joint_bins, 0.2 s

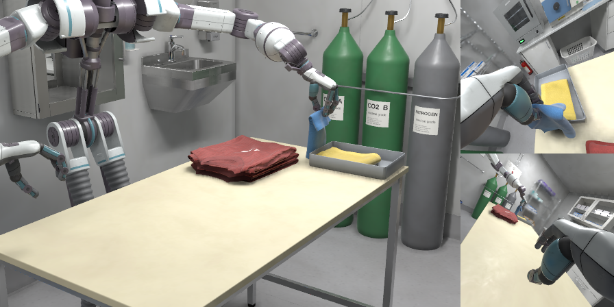R joints 44 77 -43 67 153 -79 -103, 577 -609 183, 17 46 -87, 30 82 50, 60, tips 21 18 153, 30 98 155, 6 98 155. L joints 71 76 -67 106 42 -61 67, 690 529 191, 6 3 -100, -90 -43 -7, 4, tips 15 -38 153, 30 -61 154, 6 -65 156. Torso joints 532. Base. Camera 2035 -1505 764, -64 71 -29, 74 67 0

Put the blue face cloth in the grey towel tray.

128 128 128 128 128 128 128 129 128 128 128 128 128 128 128 128 128 127 124 128 124 121 131 130 1 128 128 128 128 128 128 128 128 128 128 128 128 128
